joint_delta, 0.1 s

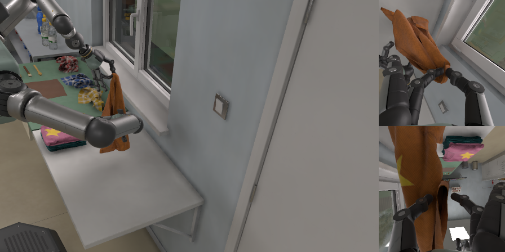R joints 84 59 -108 101 -17 40 -34, 523 -107 1057, -1 91 -40, -100 -1 0, 36, tips 0 -28 145, 23 100 131, 0 26 146, -23 103 129. L joints 128 13 -102 115 -70 -10 30, 553 -43 1254, 65 -17 -74, 75 33 58, 1, tips 0 16 144, 23 -87 141, 0 -3 146, -23 -78 145. Torso joints 832. Base. Camera -156 -1453 2049, 55 63 -55, 80 -59 12

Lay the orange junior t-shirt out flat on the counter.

R500500500500500500500501t500499500i500502498m500500500r500500500 L500500500500500500500499t500476488i500498499m500535473r500500500 B500500500
